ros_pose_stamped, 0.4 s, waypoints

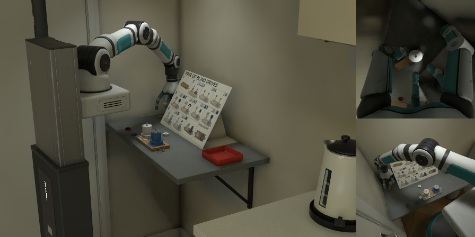R 667 370 52, 0 0 -100, -51 -86 0, 58, tips 0 -37 147, 82 -26 147, 22 30 146, -22 30 147, -82 -26 146. Base. Camera -678 -1673 792, 53 79 -31, 83 -56 -1
pose: {position: {x: 0.6670, y: 0.3704, z: 0.0516}, orientation: {x: -0.964, y: 0.266, z: -0.002, w: 0.001}}
gripper: {position: 0.0575}
thumb: {thumb_x: 0.0000, thumb_y: -0.0367, thumb_z: 0.1465}
index: {index_x: 0.0821, index_y: -0.0265, index_z: 0.1466}
middle: {middle_x: 0.0217, middle_y: 0.0295, middle_z: 0.1465}
ring: {ring_x: -0.0219, ring_y: 0.0298, ring_z: 0.1467}
little: {little_x: -0.0819, little_y: -0.0264, little_z: 0.1465}
base: {forward: 0.0000, left: 0.0000, turn_left: 0.000}

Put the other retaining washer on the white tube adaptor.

pose: {position: {x: 0.6667, y: 0.3710, z: 0.0381}, orientation: {x: -0.964, y: 0.264, z: 0.002, w: -0.004}}
gripper: {position: 0.0570}
index: {index_x: 0.0823, index_y: -0.0266, index_z: 0.1466}
middle: {middle_x: 0.0216, middle_y: 0.0302, middle_z: 0.1466}
ring: {ring_x: -0.0223, ring_y: 0.0302, ring_z: 0.1469}
little: {little_x: -0.0800, little_y: -0.0264, little_z: 0.1467}
base: {forward: -0.0001, left: -0.0008, turn_left: 0.000}
